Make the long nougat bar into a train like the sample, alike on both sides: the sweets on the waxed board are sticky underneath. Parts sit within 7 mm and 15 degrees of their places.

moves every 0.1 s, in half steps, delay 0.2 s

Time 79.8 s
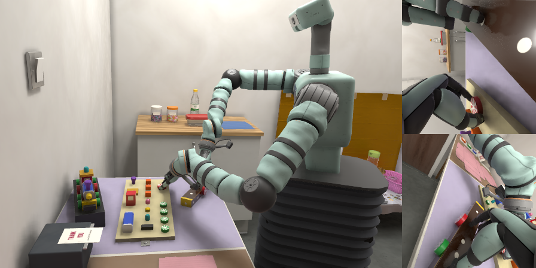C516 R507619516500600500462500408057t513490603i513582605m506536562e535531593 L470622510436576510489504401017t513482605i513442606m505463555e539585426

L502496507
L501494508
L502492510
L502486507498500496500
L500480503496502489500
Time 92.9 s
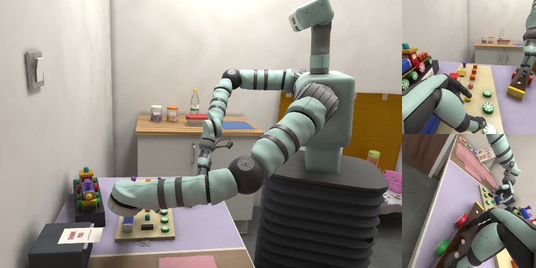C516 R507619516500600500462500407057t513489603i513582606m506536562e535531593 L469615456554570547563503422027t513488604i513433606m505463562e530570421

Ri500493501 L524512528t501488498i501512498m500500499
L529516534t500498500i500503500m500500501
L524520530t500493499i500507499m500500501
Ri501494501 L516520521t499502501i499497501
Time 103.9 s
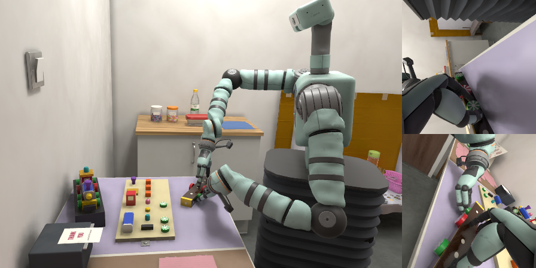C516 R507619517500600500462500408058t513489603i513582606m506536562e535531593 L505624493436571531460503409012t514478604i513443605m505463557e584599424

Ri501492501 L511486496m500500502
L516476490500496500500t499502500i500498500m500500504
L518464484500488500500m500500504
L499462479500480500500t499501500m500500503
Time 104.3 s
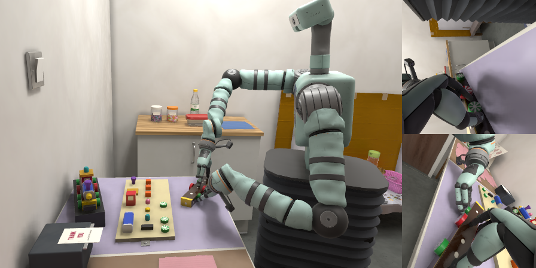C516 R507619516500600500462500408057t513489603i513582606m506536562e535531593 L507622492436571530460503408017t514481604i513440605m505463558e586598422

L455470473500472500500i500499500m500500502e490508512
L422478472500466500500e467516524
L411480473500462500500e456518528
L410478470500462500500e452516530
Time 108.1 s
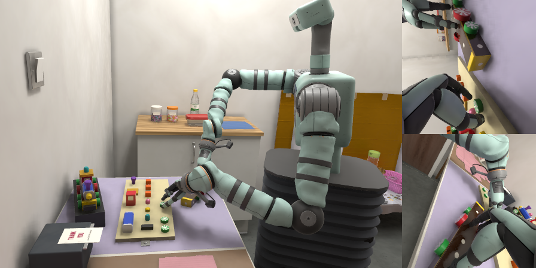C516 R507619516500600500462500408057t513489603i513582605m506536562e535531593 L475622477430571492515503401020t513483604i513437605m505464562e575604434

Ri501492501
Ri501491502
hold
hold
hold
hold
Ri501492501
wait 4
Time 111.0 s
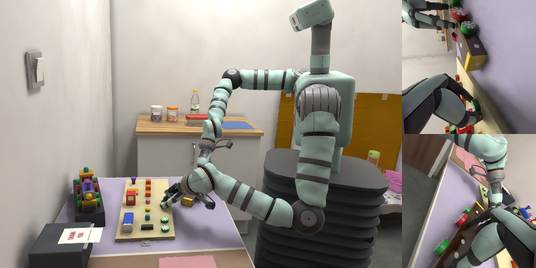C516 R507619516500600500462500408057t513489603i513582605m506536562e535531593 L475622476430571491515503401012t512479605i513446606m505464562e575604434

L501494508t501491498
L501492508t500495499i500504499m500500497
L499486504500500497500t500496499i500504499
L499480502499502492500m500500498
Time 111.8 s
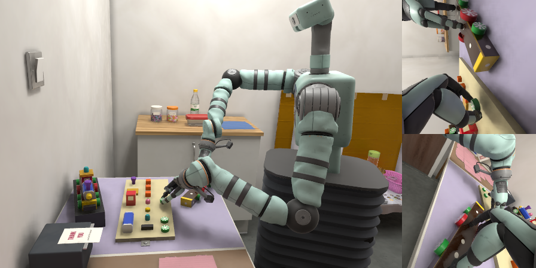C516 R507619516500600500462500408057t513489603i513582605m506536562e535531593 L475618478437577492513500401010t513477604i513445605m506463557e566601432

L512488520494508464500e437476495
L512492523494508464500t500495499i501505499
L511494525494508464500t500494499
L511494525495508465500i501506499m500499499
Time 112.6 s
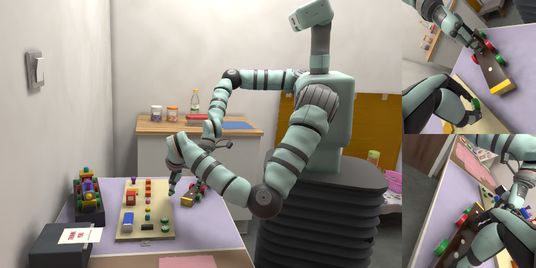C516 R507619516500600500462500408057t513489603i513582605m506536562e535531593 L481616487484598488498487401010t512476604i513445605m506463556e540589431

L504506527495508465500m500501501
Ri500492502 L504506527492506465500
L505508525492506465500m500500502
L507508526494508466500
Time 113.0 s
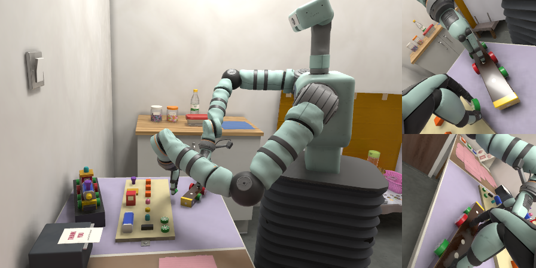C516 R507619516500600500462500408057t513489603i513582605m506536562e535531593 L482618492510598484488485402010t512477604i513445605m506463556e530583437

Ri501492501 L505508528494508466500
L505508525494508466500
L506508521494508466500
L510510519494506466500t501495499i501505499m500500499
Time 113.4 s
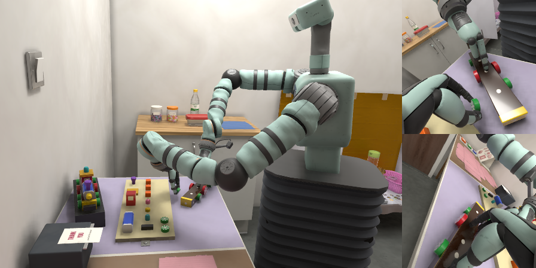C516 R507619516500600500462500408057t513489603i513582606m506536562e535531593 L484620498534591477478484404010t512477604i513445605m506463557e521578447

L513512513494506466500t501493498i501507498
L513510506496508468500m500500498
L513508500495506475500
L510506498495504481500i501507498
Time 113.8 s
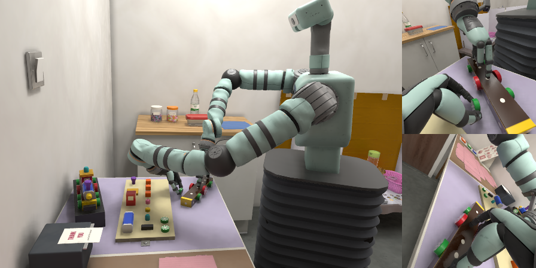C516 R507619516500600500462500408057t513489603i513582605m506536562e535531593 L487623501555578472469487406009t512476604i513446605m506463556e515573460

L507502498i501506499
Lt500496499i500504499
Lm500500501
Li501505499
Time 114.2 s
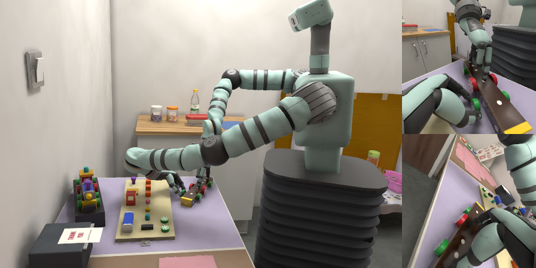C516 R507619516500600500462500408057t513489603i513582605m506536562e535531593 L489624500563571468465489407009t512476604i513445605m506463555e514571465

Lm500500502
hold
hold
hold
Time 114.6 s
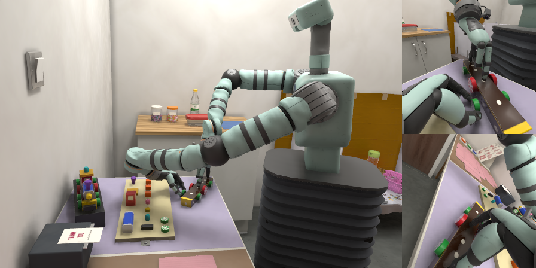C516 R507619516500600500462500408057t513489603i513582605m506536562e535531593 L489624500563571468465489407010t512477604i513445605m506463556e514571465

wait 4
L507498498
L511500496
L512500495
L514500493
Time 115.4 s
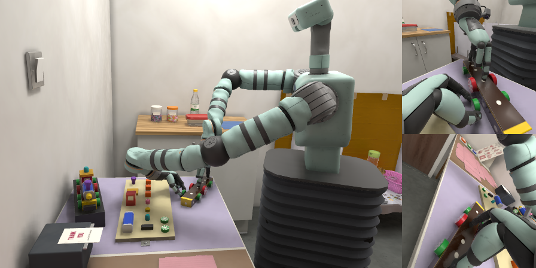C516 R507619516500600500462500408057t513489603i513582605m506536562e535531593 L489624500563571468465489407010t512477604i513445605m506463557e515572464

L512498495
L511498496
hold
Lt502495500
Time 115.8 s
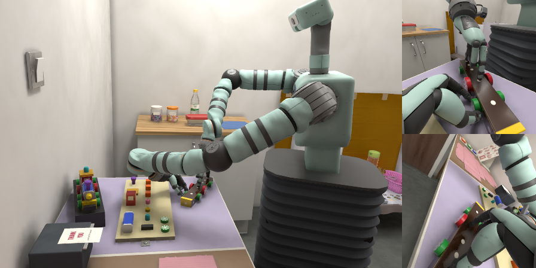C516 R507619516500600500462500408057t513489603i513582605m506536562e535531593 L491624499563571468465489407010t511477604i513446605m506463557e516574460

hold
hold
Lt503493499i501506499m500500499
Li501507498
Ri499492501 Lt503492498m500500498
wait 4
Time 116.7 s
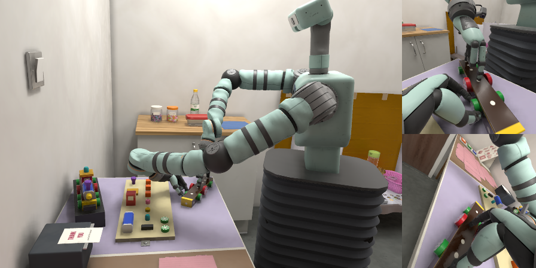C516 R507619516500600499462500407057t513489603i513582605m506536562e535531593 L491624499563571468465489407010t511477605i513446605m506463555e516574460

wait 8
L503498500t503494499i501506499m500500499
L502498501t501497500i500502500
L502498501t500501500i500499500m500500501
L502498501m500500501
Lt500502500i500498500
L499496502t500502500i500498500
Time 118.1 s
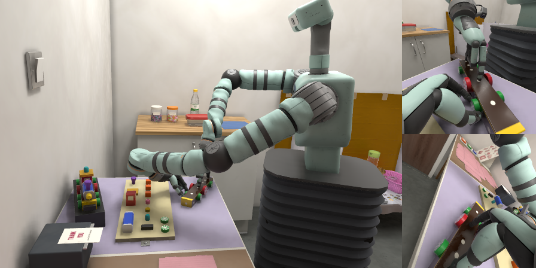C516 R507619516500600500462500407057t513489603i513582605m506536562e535531593 L491625499563571468465489407011t511478605i513445605m506463555e516574460

L493490505t500505500i500495500
L488482508t501505500i500495500m500501503
L477470509500494500500i500496500m499500505
L471460504503486500500m499500505
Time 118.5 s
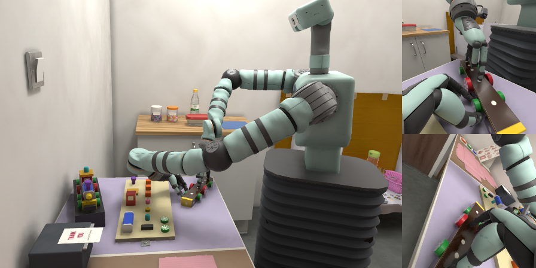C516 R507619516500600500462500407057t513489603i513582605m506536562e535531593 L490623499563571468465489407016t511481605i513441605m506463555e515572462

L475458477504476501500i500499500m500500504
L484460448504470501500m500500502
Ri500491502 L489462431504466501500m500500502
L490464430506466499500
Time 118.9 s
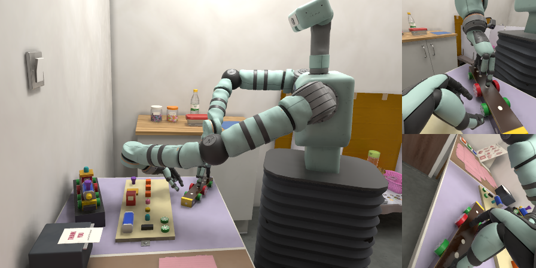C516 R507619516500600499462499407058t513489603i513583605m506536562e535531593 L485616497566572478478491403020t512484605i513438605m505464561e514570454

L489470431504466498500t501500500
L488480433504466498500
L488490433506466499500e531506447
L486498432504466501500e530508455
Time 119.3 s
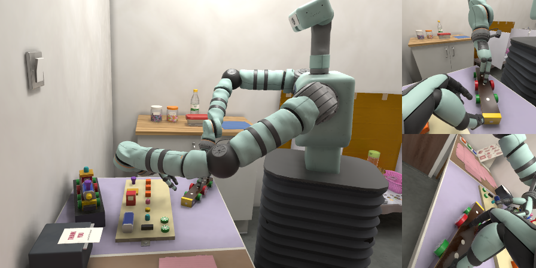C516 R507619516500600500462500407057t513489603i513582606m506536562e535531593 L482609482569572499504494400020t512484605i513438605m505464562e520570436

Ri500492501 L485506430504466501500e526506462
L485514430504468501500e524506468
Ri500493501 L484516432504468501500
L482516431503466500500
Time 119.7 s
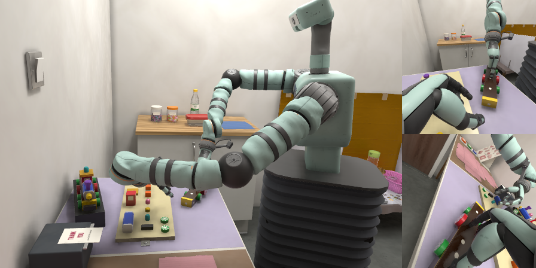C516 R507619516500600500462500407057t513489603i513582606m506536562e535531593 L478610468566572520530499405020t513484605i513438605m505464562e526571426

L479512428503466500500
L479512431504468501500
L482508443504474501500
Ri501492501 L488506459502482501500
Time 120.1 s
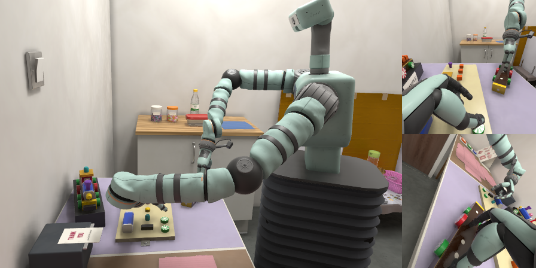C516 R507619516500600500462500407057t513489603i513582606m506536562e535531593 L474613452559571538553502415020t513484605i513438605m505464562e529571422

L494502479500490500500
hold
hold
hold
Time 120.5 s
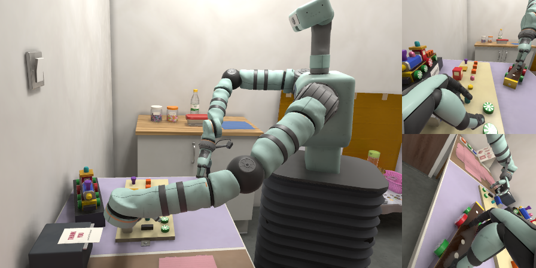C516 R507619516500600500462500407057t513489603i513582605m506536562e535531593 L471615445554570546563503422020t513484605i513438605m505464562e529570421

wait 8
Ri500492501
hold
hold
Ri500492502
hold
hold
hold
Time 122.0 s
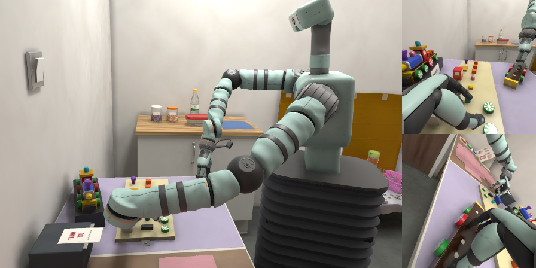C516 R507619516500600500462500407057t513489603i513582606m506536562e535531593 L471615445554571546563503422020t513484605i513438605m505464562e529570421

Ri500492501
hold
L503498503
Ri500493501 L510502510
L515506520
L524512528
Ri500492501 L530516533
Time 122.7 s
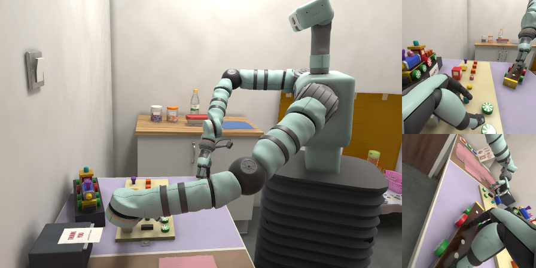C516 R507619516500600500462500407057t513489603i513582605m506536562e535531593 L472616447554571546563503422020t513484605i513438605m505464562e531572420

L525520529
L517520520
L510514510
L503508505
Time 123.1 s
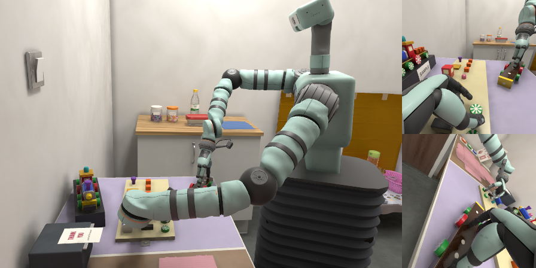C516 R507619516500600500462500407057t513489603i513582605m506536562e535531593 L477621452554571546563503422020t513484605i513438605m505464562e537577418

hold
hold
hold
hold
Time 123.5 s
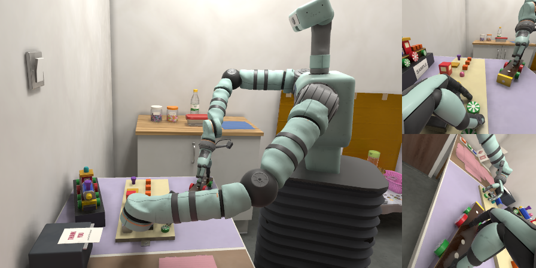C516 R507619516500600500462500407057t513489603i513582605m506536562e535531593 L478622453554570546563503422020t513484605i513438605m505464562e538577419

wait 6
Ri501492501
hold
Ri501492502
hold
hold
hold
hold
hold
Ri500493501
hold
hold
L500498500t500494500i500506500
hold
Lt500494500i500506500
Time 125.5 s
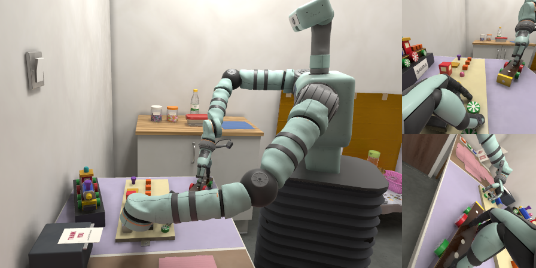C516 R507619516500600500462500408057t513489603i513582606m506536562e535531593 L478622453554571546563503422020t513484605i513438605m505464562e537577419

Ri500494501 L502498501t500495500i500506500
Lt499495500i500506500
Lt500499499i500502499
Lt500495498i501506498m500500499
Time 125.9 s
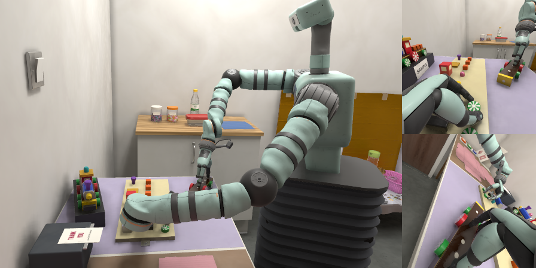C516 R507619516500600500462500407057t513489603i513582606m506536562e535531593 L478622453554571546563503422010t513477605i513445606m505464562e537577419

Lt500493498i501508498m500500497
Li501507498
Ri500493501 Lt500495499i501505499m500500497
Lt500496499i501504499m500500497
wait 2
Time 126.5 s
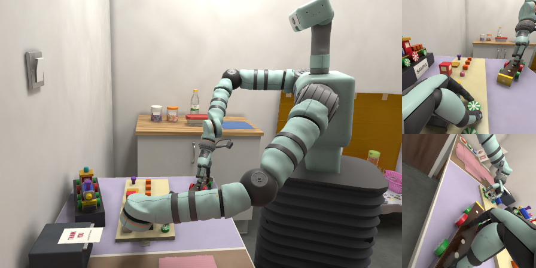C516 R507619516500600500462500407057t513489603i513582605m506536562e535531593 L478622453554570546563503422009t513477604i513446606m505463558e537577419

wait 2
Ri500492501
L500498503
L499496504
L498494506
L496494507
L496490507500502503500
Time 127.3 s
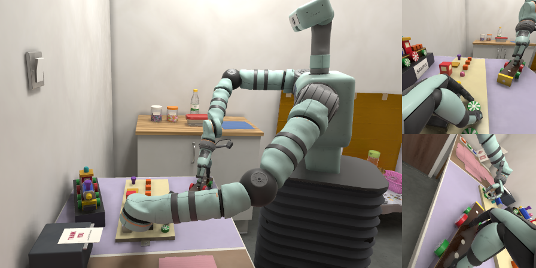C516 R507619516500600500462500407057t513489603i513582605m506536562e535531593 L477622453554570546563503422010t513477604i513446605m505463557e537577419

Ri501492502 L499482504499502504500
L505476504497506513500
L511474506498512524500
L519480508497514532500
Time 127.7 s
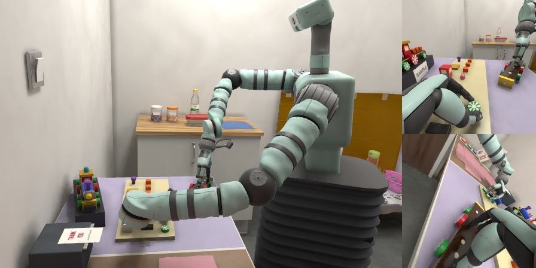C516 R507619516500600500462500407057t513489603i513582606m506536562e535531593 L477620454553572545561504421010t513477604i513446605m505463557e538577418

L528490513496516533500
Ri500493501 L533498517496518533500
L534502518497516532500
L536502519497516532500
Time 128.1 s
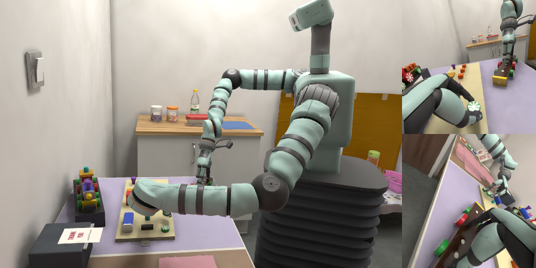C516 R507619516500600500462500408057t513489603i513582606m506536562e535531593 L481617456538585537549515414010t513477604i513446605m505463557e546579414

L536502519496516533500t502495499
L537502518496516533500
L537504518497518532500
L535502521496518533500
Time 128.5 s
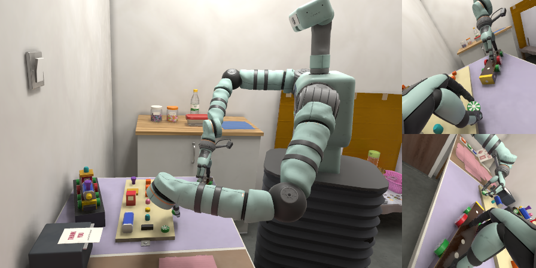C516 R507619516500600500462500407057t513489603i513582606m506536562e535531593 L488618460520593530534523409010t513477604i513446605m505463557e557584412

Ri501493501 L533502522496516533500
L532502521496516530500
L529502524496516530500
L527502527496518533500
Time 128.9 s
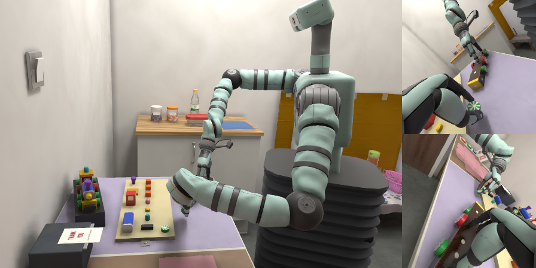C516 R507619516500600500462500408057t513489603i513582605m506536562e535531593 L495620464499597526516526405010t514477604i513446605m505463557e567589413

L527502527496518533500
L527502530497516532500e540528527
Ri500492501 L526500532497516532500
L524500530496516533500t499495499
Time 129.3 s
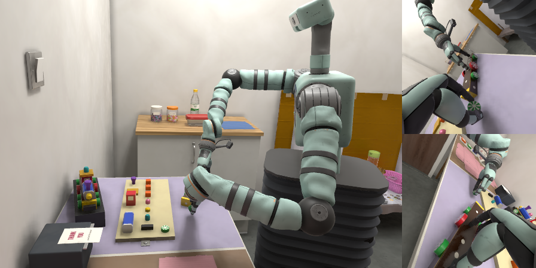C516 R507619516500600500462500408057t513489603i513582605m506536562e535531593 L500620469478595524497524403010t514477604i513446605m505463557e575594418

L524502530496516533500
L521502531496516533500
L520504529495516532500
L515506528495518532500
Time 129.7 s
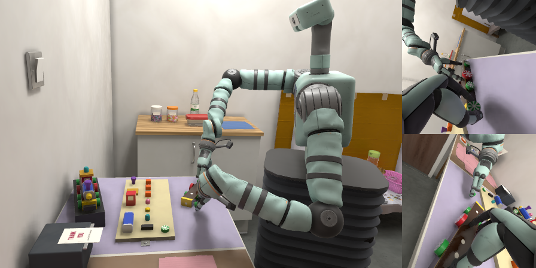C516 R507619516500600500462500408057t513489603i513582605m506536562e535531593 L504621476458587525480518404010t513477604i513446605m505463557e584599424

L507508524496518533500e526518537
L496510517497514529500
L493510512498510522500
L492506506499506514500
